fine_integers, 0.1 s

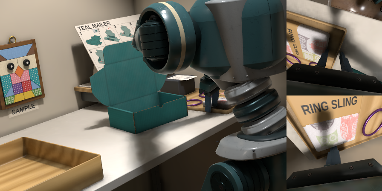R 495 -396 812, 35 -20 -92, 89 38 26, 0. L 431 -178 804, 30 -6 -95, -33 93 -16, 36. Base. Camera -955 792 1273, 87 -43 -23, -47 -88 -12
49538,-39558,81194,15496,22496,526,0,43103,-17799,80370,-5189,27992,-1635,3579,0,0,0

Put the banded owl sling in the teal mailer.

49320,-38273,80989,15489,22781,809,9,43320,-18531,80264,-5119,27969,-1937,4010,5,3,2
